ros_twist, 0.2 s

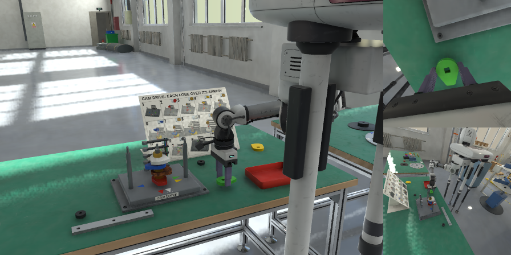R 565 -5 857, -1 0 -100, 98 -18 -1, 51. Base. Camera -263 643 1383, 81 -51 -30, -54 -84 -2

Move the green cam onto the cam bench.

twist: {linear: {x: 0.001, y: 0.000, z: -0.087}, angular: {x: 0.00, y: 0.00, z: 0.00}}
gripper: {position: 0.035}
cmd_vel: {linear: {x: 0.000, y: 0.000}, angular: {z: 0.00}}
